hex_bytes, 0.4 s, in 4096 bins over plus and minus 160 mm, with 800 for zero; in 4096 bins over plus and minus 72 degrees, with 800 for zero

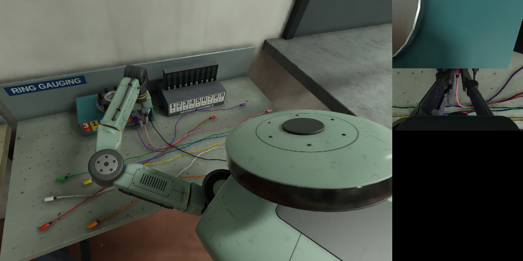R -184 735 671, 1 100 -1, 92 0 38, 13. Base. Camera 792, 6 76 65, 100 -8 0

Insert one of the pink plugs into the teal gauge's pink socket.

86F804802800800800FF97FC802801
